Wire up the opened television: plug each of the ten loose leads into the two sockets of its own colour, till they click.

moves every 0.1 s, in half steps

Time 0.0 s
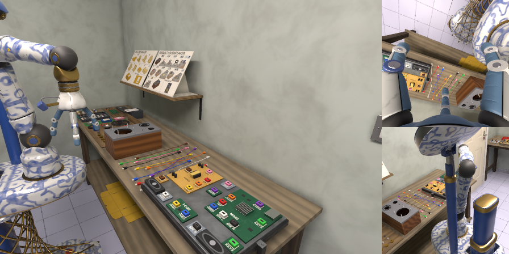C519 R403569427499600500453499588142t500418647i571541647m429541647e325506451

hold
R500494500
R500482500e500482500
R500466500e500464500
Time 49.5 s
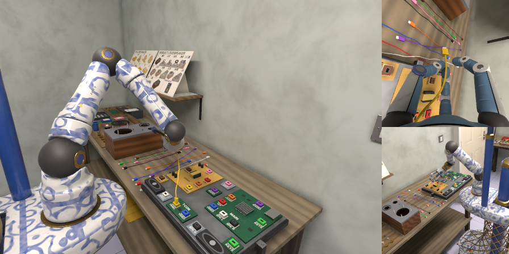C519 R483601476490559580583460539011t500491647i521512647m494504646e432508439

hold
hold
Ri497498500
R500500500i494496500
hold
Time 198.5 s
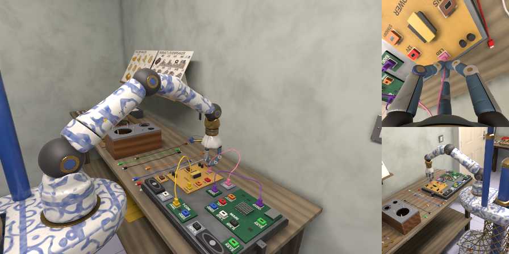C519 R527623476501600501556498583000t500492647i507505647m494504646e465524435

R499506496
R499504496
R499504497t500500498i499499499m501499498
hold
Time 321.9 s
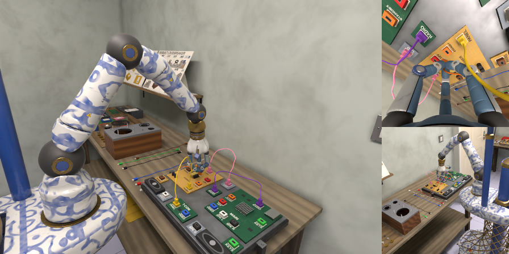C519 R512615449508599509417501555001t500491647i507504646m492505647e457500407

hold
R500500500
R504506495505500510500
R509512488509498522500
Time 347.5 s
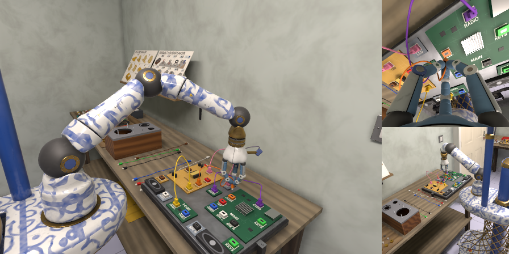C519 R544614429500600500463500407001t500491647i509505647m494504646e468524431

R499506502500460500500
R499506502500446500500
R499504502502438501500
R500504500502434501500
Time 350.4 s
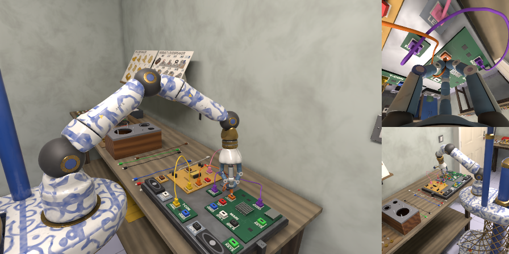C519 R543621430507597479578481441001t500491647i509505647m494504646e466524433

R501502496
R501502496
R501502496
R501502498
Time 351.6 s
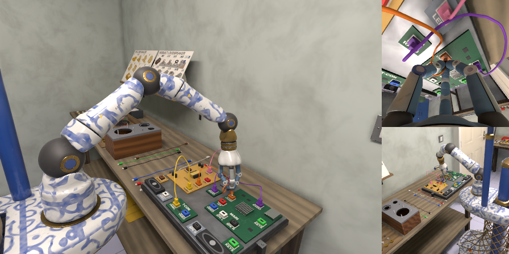C519 R543622430510597480586481453001t500491647i508505647m494504646e466523433

R496500499500464500500m501499499
R497500501500464500500
R498500499500466500500
R498500499500470500500
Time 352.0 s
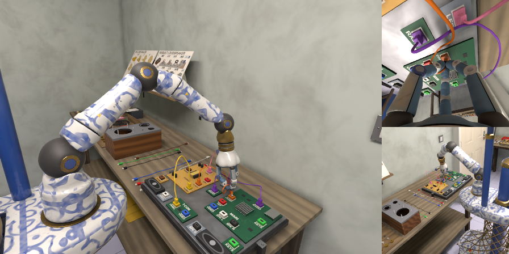C519 R542622430515597483596481477001t500491647i508505647m494504646e464519430

R498500499500478500500
R498502499500488500500
R501504498502498501500
R504502495506504506500
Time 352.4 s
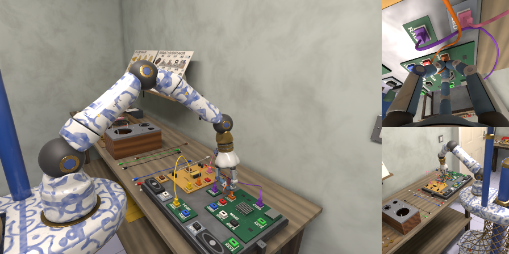C519 R542623430515598486597482484001t500491647i508505647m494504646e464518429

R508502490513506511500i497498498
R510502489516506514500i496497498
R509500488518508515500i498499499m502499499
R509502488518508515500m503499499
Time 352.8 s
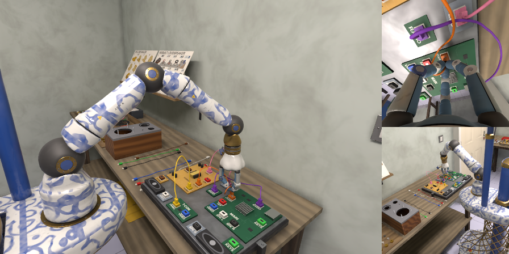C519 R544623428505600497597495477001t500491647i508504647m494504646e470519422

R508502490516506514500m502499499
R504500495509504510500m503499499
Rm503498499
Rm502499499
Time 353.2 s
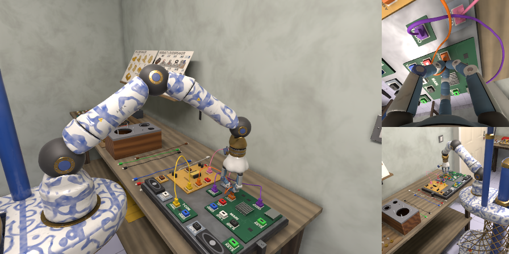C519 R544622427499600502597501475001t500491647i508505647m494503646e474520418

R500502500m503499499
hold
Rm503498498
R500502500500498500500m504498498
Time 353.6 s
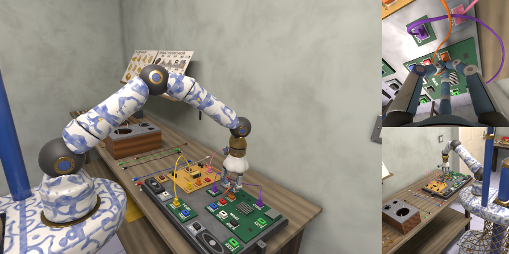C519 R544623427499600502597501475001t500491647i508504647m494503646e474520418

R500504500500486500500m504498497
R502504501500478500500
R502504501500484500500
Rm505498497
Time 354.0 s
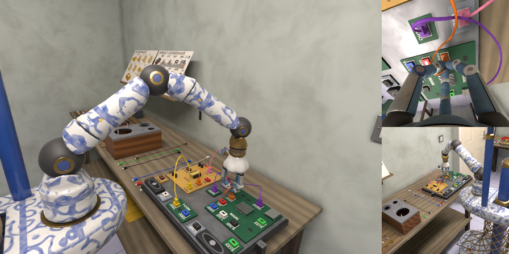C519 R545623427499600502599502486001t500491647i508504647m494503645e475520417

R500504500500498500500t500502499i499500500
Rt500503498
Rt500504498
Rt500505497m506498498
Rt500506497i498500500
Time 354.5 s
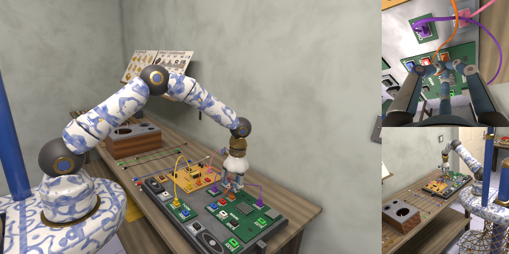C519 R544623428499600502599501487000t500491647i508504647m494503645e475520417

R501502498500492500500t500507497i496500500
R501504498500484500500t500507497i497500500
R500506500500488500500t500503499i496499499
R500508500t500502499i495499498m505498498
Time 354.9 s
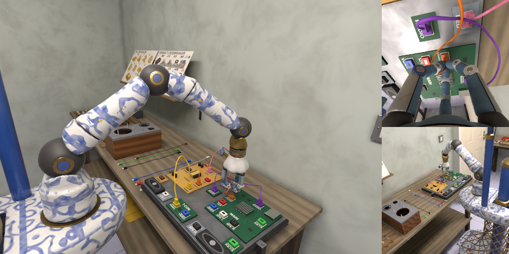C519 R545623427499600503600501495000t500492647i509504647m495503646e475520416

R500510500i493498497m504498497
R500512500i492498496
Ri490498496m503498497
Ri489498495
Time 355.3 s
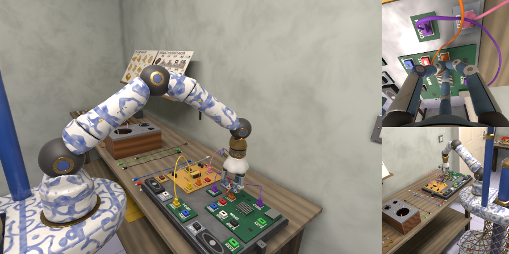C519 R544624427499600503600501495000t500492646i508504647m495503645e475520416

Ri488498495m503497498
Rt500501500i487497495m501498500
Ri486497494m501499500
R501508498m500499500
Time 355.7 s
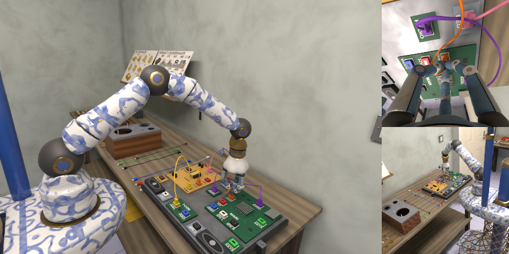C519 R544624427499600503600501495000t500491647i507504647m494503645e475520416

Ri486497494
R503510499t500503499
R503512499t500504499i486497493
R500514500
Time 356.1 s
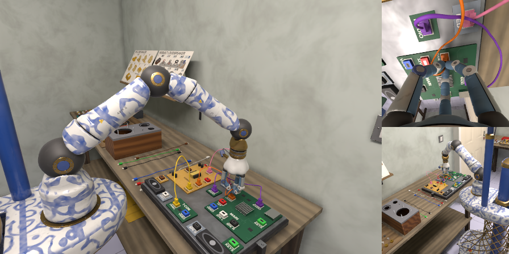C519 R545624427499600503600502495000t500492647i506504647m493504646e476521416

R500512500
R500514500t500500499i501499499
R501518498i501498499
R501520498t500500499i502497499m503498499
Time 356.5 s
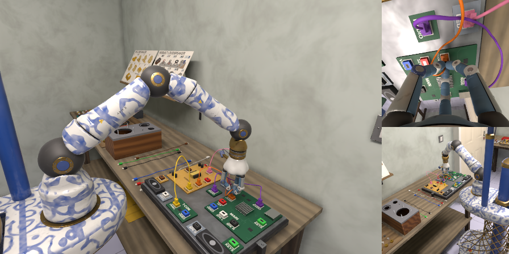C519 R545625427499600503600501495000t500491646i507505646m494504645e476521416

R500520500i501497500m503498500
R500520500t500501500i501496501m504498500
Rt500502501i500496502m505498500
hold
hold
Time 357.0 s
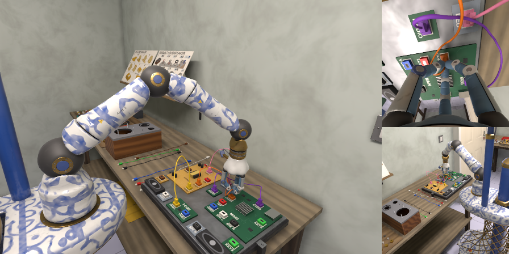C519 R545625427499600503600501495000t500491647i507504647m494503646e476521416

R500516500t500502499i499501499m500501499
R500510500t500503498
R500502500t500504497i499502498
R502496501i498501499
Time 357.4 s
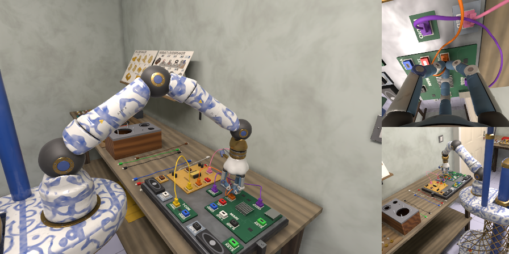C519 R545624427498600502600502495001t500492646i508505646m494504646e476521416

R502496501t500504498i498499500
Rt500505498i499499500
Rt500504499
Rt500502500i499499500
R500498500500504500500
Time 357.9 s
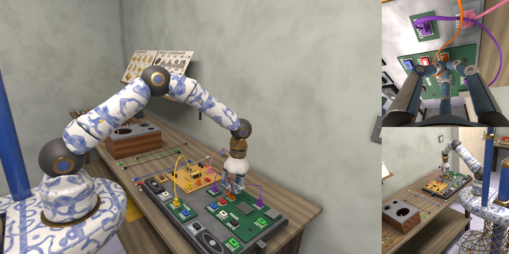C519 R545624427499600502600502494001t500491647i508505647m493504646e476521416

R500498500500532500500
R500498500500560500500t500501499
R500498500500572500500
R500498500500574500500t500503497
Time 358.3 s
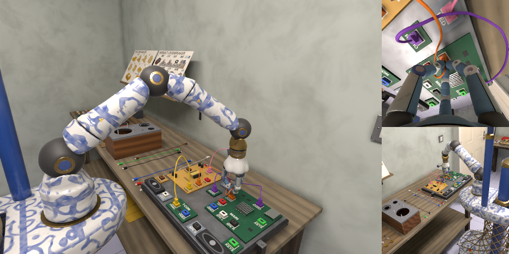C519 R545624427500600503588501452002t500490648i508505647m493504646e475521419

R499496502500574500500t500503498
R499496502500574500500
R498498499500574500500t500502500
R500500500500574500500e489510526
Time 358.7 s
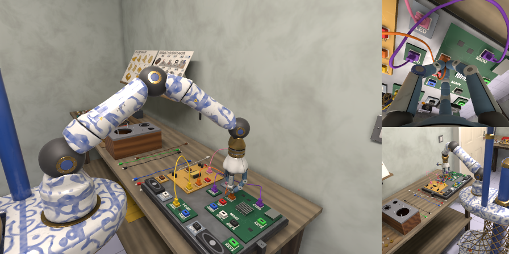C519 R545623427501600502548501412001t500490647i508505647m493504646e473522423

R499498502500574500500
R499500502500574500500
R500500500500574500500
R502500501500570500500
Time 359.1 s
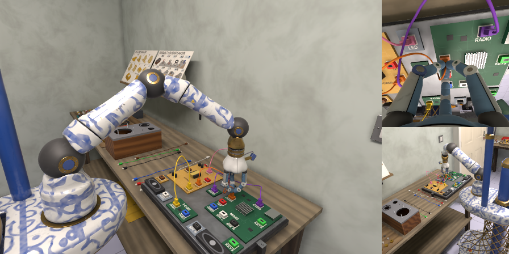C519 R545623428502600501493501400001t500491647i508505647m493504646e471524428

R502500501500544500500
hold
R500500500
hold
Rt500494499i505502500m495502500
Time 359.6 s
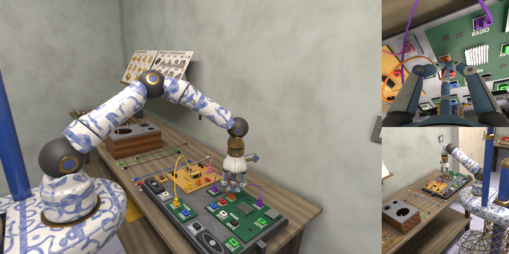C519 R545623428502600501481501402001t500491647i508505647m493504646e470525430

hold
Rt500494499i505502500m495502500
Rt500494499i505503500m495503500
Rt500494499i505503500m495503500
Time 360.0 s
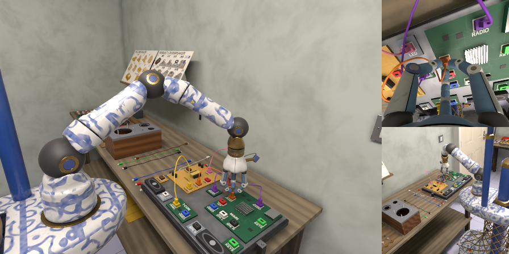C519 R545623428503600501481501402015t500483646i514508647m488507646e470525430

Rt500492499i505503499m495503499
Rt500491500i505503499m495503500
Rt500489501i505503499m494503500
Rt500488501i506503500m493504501
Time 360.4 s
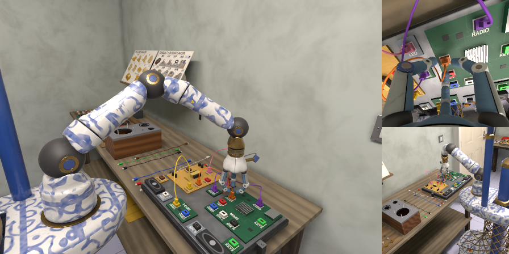C519 R545623428503600501481501402032t500471646i519511646m482511645e470525430

Rt500488501i507504500m492504501
Rt500491501i507504501m492504502
Rt500495500m494503501
hold
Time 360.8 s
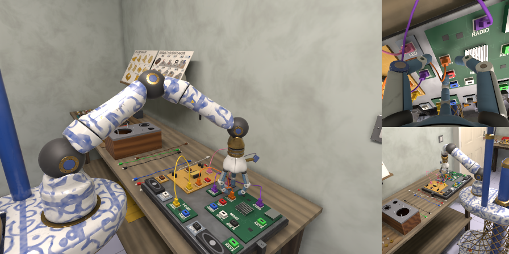C519 R545623428503600501481501402050t500461647i526515647m474515647e470525430

Ri502501500
R500496500
R500480500
R498458499m499500500
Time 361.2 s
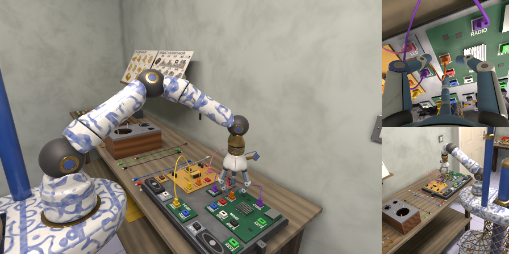C519 R545622428503600501481501402052t500461646i528516647m473516647e470524430

R498438499
R500424500
R497408501
R490400503500498500500
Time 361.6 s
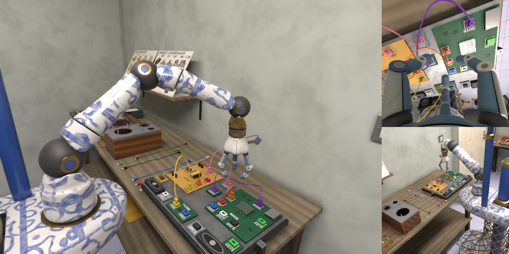C519 R544602428503600501481502402052t500461646i528516647m472516647e465518427

R459414519500486500500
R423440536499472502500e427446503
R402468547497454501500
R394490551497440501500
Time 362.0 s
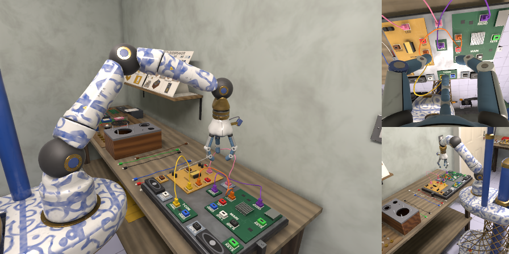C519 R527591436503600501508501400052t500461646i528516647m472516647e451506426

R397500550497432501500
R399502549497428501500
R399502549497428501500
R400500547497430501500
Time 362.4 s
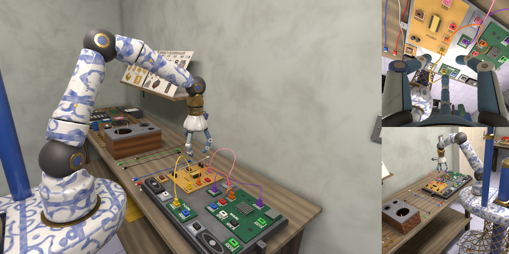C519 R505591447503600501558499419052t500461646i528516647m472516647e436496420

R400500547497430501500
R402500547497430501500
R402500547499430502500
R402500547499430504500
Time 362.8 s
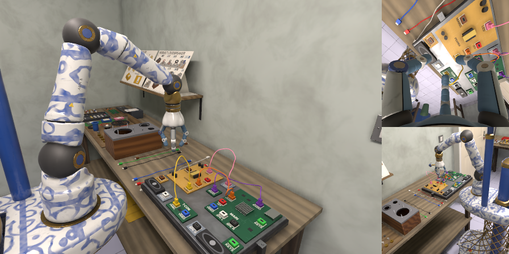C519 R483591457502600501592499460052t500461646i528516647m472516647e426491412

R402500547497432501500
R402500547499432502500
R402506547499430502500
R405514546499430502500
